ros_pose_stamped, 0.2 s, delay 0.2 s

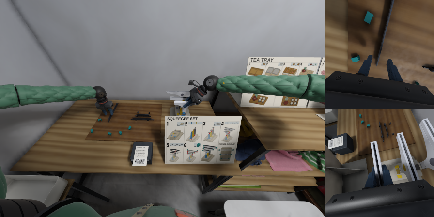R 712 -78 220, -5 61 -79, 100 9 0, 16. L 718 516 63, 0 0 -100, 8 -100 0, 42. Base. Camera 146 11 699, 73 8 -68, 11 -99 0
right_pose: {position: {x: 0.7118, y: -0.0783, z: 0.2196}, orientation: {x: -0.640, y: -0.697, z: -0.220, w: 0.238}}
right_gripper: {position: 0.0157}
left_pose: {position: {x: 0.7180, y: 0.5160, z: 0.0630}, orientation: {x: 0.999, y: 0.038, z: 0.001, w: 0.001}}
left_gripper: {position: 0.0419}
base: {forward: 0.0000, left: 0.0000, turn_left: 0.000}

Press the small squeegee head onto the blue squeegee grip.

right_pose: {position: {x: 0.7114, y: -0.0796, z: 0.2094}, orientation: {x: -0.639, y: -0.697, z: -0.220, w: 0.238}}
right_gripper: {position: 0.0000}
left_pose: {position: {x: 0.7181, y: 0.5160, z: 0.0629}, orientation: {x: 0.999, y: 0.038, z: 0.001, w: 0.001}}
